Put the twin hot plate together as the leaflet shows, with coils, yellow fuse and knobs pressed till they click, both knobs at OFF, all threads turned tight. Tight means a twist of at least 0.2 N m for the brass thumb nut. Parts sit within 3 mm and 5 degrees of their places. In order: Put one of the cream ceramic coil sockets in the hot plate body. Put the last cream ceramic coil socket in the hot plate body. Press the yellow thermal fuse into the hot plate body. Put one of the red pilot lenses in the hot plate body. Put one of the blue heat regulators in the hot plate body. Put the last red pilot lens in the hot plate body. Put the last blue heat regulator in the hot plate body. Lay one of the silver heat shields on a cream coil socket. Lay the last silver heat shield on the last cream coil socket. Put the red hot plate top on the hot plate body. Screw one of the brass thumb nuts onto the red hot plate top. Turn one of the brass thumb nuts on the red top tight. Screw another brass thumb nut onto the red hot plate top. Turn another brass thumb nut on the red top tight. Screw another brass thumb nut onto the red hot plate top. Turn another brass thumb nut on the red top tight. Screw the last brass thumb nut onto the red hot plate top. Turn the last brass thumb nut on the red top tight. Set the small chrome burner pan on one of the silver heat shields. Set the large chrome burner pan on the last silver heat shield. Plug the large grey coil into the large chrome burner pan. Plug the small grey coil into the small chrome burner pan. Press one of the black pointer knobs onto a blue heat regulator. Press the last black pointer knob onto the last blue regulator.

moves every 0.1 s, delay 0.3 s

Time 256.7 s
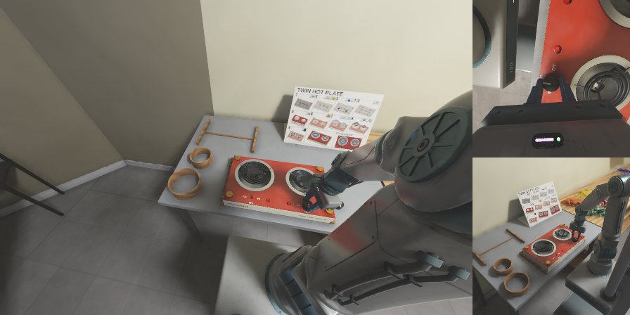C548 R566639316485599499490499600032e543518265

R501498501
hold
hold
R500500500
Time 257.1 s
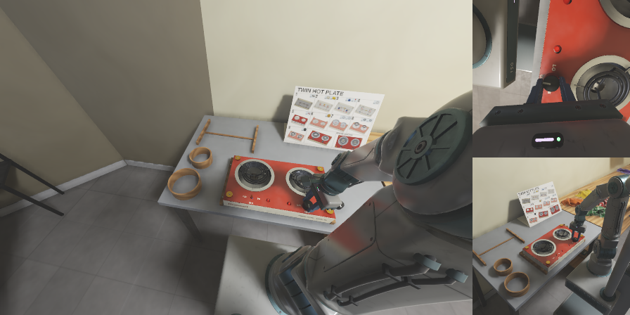C548 R566639315486599499490499600032e542518264

hold
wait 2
R500500500500500500512
hold
hold
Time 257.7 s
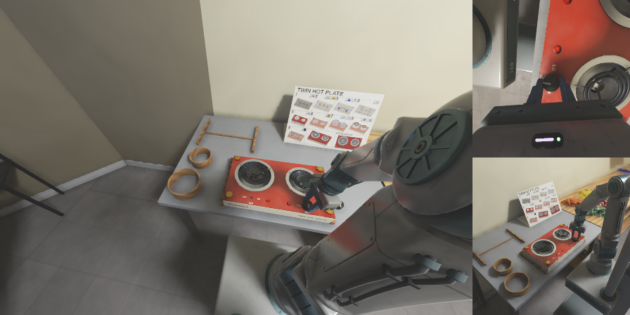C548 R566639315486599499490499600032e542518265

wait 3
R502488500
R506476501500501500500
R519474504500504498500
R534481507499507496500
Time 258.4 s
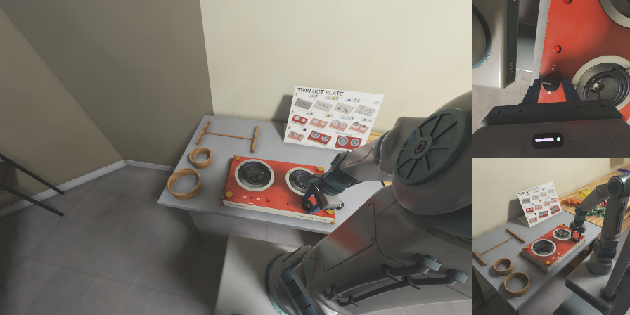C548 R566639315486599499490500600044e541518264

R546493509499509496500
R549504509499509495506
R549512509500509495500
R548515510500509495500
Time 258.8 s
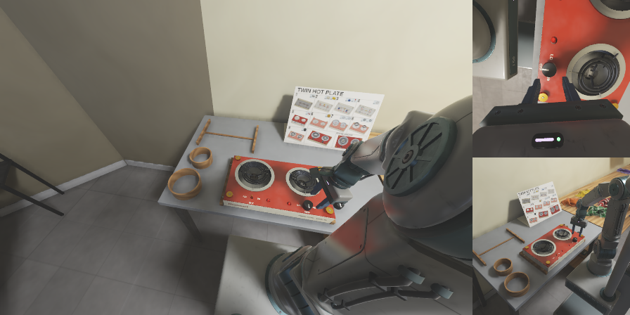C548 R576630317489599499497500600044e542518263

R546520509500509495500
R541526508500508495500
R528529506500505496500
R515527503500503497500
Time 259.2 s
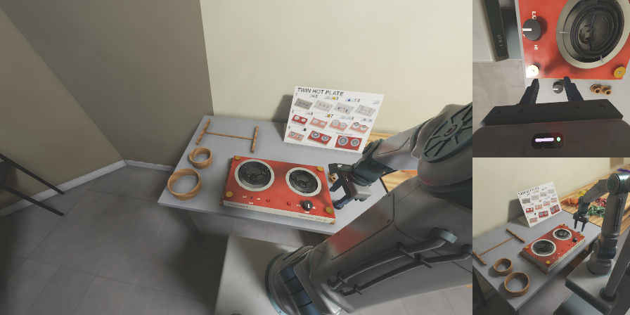C548 R596634321495600500510501599050e558520271

R506517501
hold
hold
R499500500
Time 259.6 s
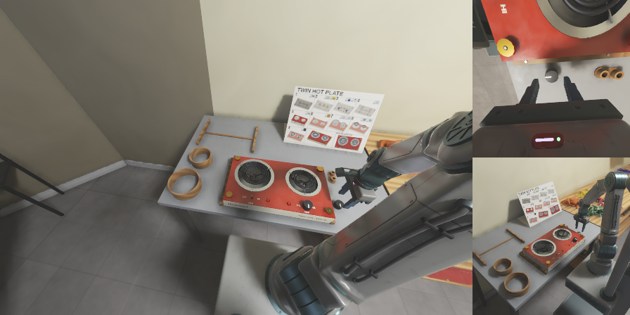C548 R606645322499600500517500599050e568524276

R499502500
R499508500
R499514500501500500500
R499518500
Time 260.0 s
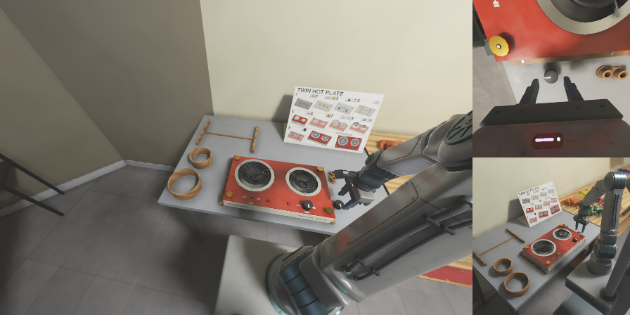C548 R606646322500600500517500599050e569524277

R499518500
R500513500
R500507500
hold
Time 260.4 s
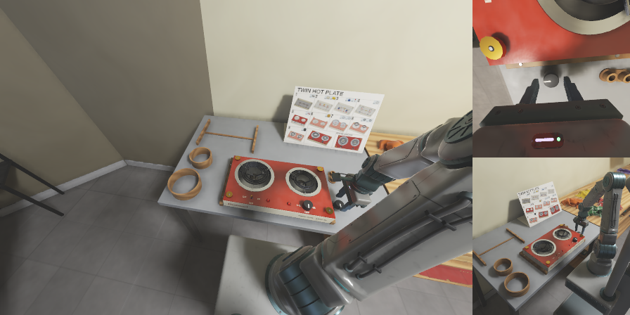C548 R606651322500600501517499599050e573526279

hold
R500500500500500500460
R500500500500500500460
R500500500500500500460
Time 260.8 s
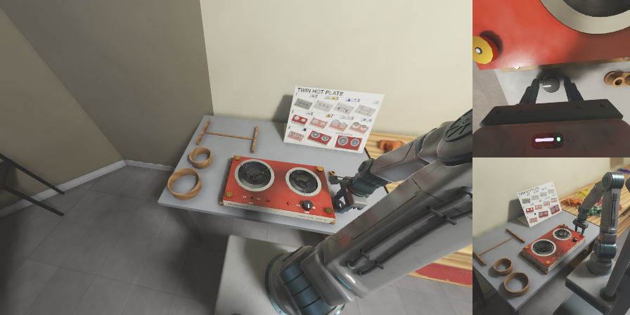C548 R606654322500600501517499599050e574526280

R500500500500500500490
R500500500500500500490
R500500500500500500490
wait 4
R499482500
R497464501
R490451503
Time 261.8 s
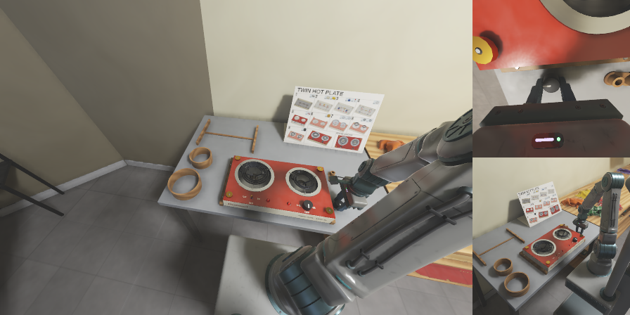C548 R606654322500600501517499599033e574526280

R481453505
R466465509
R453479511
R446491512
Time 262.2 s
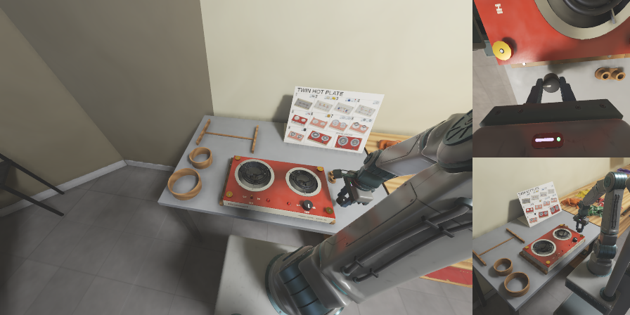C548 R603640323500600501517499599033e560521273

R445496511
R444498508500500501500
R443498507
R443498505
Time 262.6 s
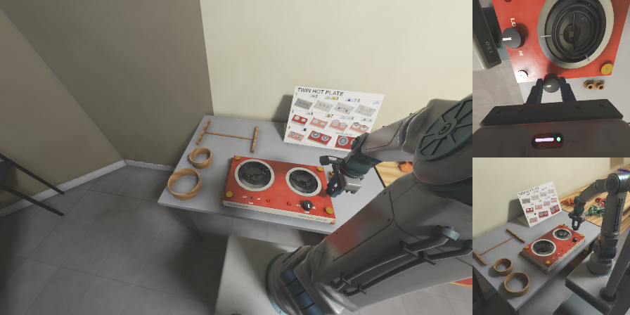C548 R584632328500600501517499599033e548519268

R443498503
R443498501
R443498498e482501490
R443498496500500501500e482501489
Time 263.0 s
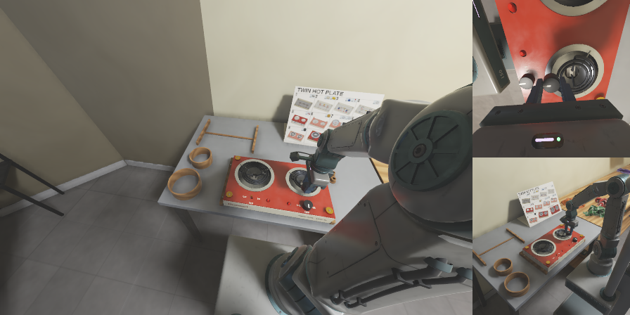C548 R561631330500600501517499599033e540518264

R443498495e485501490
R443498493
R444497492
R448497491
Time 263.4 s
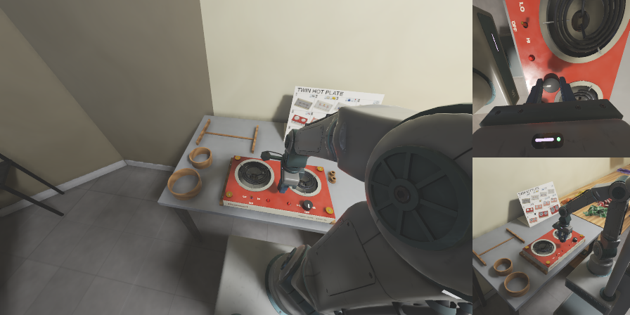C548 R538630330500600501517499599033e533518260

R455498492
R472501496
R489503499
hold
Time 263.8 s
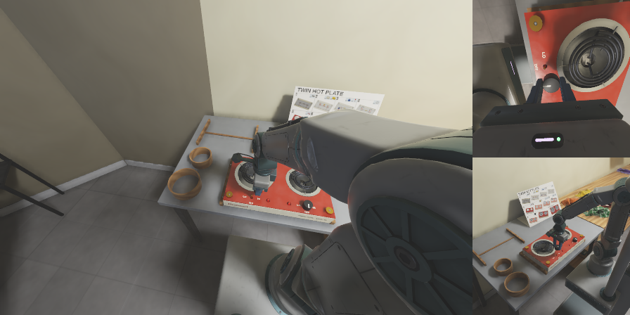C548 R516630326500600501517499599033e530519257

R501501500500500501500
hold
hold
R508504499
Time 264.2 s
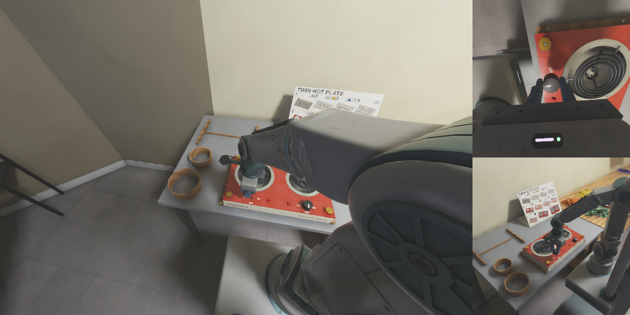C548 R511630326499600501517499599033e531518258

R515508498499500499500
R513509498
R506508499
R501507500
